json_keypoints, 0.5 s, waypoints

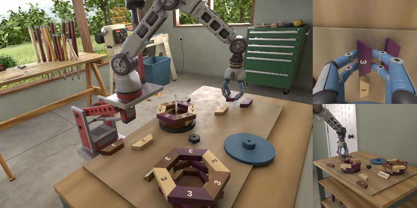R 859 197 46, -1 0 -100, 100 6 -1, 27, tips 18 -22 146, 18 21 146, -18 21 146, -18 -22 146. Base. Camera 1175 -736 472, -61 67 -43, 76 64 -8
{"arm": {"points": [860.6, 197.1, 166.4, 835.9, 195.3, 46.7, 882.7, 198.1, 46.2], "thumb": [18.1, -21.7, 145.8], "index": [18.4, 21.1, 145.9], "middle": [-18.4, 20.5, 145.9], "ring": [-18.4, -22.2, 146.1]}, "base": [0.0, 0.0, 0.000]}

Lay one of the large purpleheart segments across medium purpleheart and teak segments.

{"arm": {"points": [782.0, 81.4, 233.8, 766.4, 88.9, 114.0, 794.9, 74.0, 113.6], "thumb": [18.1, -10.4, 142.1], "index": [18.4, 6.1, 140.9], "middle": [-18.4, 4.0, 139.5], "ring": [-18.4, -4.9, 140.3]}, "base": [0.0, 0.2, 0.000]}
